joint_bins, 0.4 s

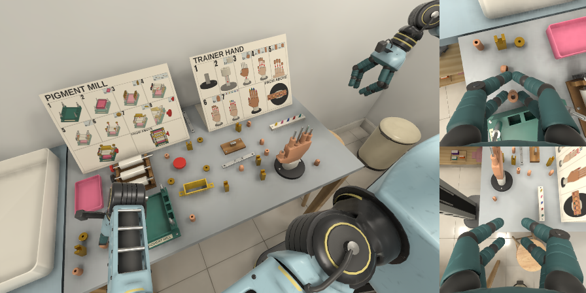R joints 88 79 -71 115 -60 87 -140, 403 -241 237, 1 50 -87, 100 -2 0, 26, tips 18 -21 131, 19 21 131, -19 21 131, -19 -21 131. L joints 107 105 -119 106 -129 74 -5, 365 626 59, 15 49 -86, 96 -28 0, 0, tips 19 5 131, 19 -8 130, -19 -14 131, -19 16 131. Torso joints 668. Base. Camera 60 401 676, 57 -23 -79, -41 -91 -3

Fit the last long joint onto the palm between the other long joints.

128 128 128 128 128 128 128 60 128 128 128 128 128 128 128 128 128 128 128 128 128 128 131 129 129 130 127 0 128 128 128 128 128 128 128 128 128 128 128 128 128 128 128 128
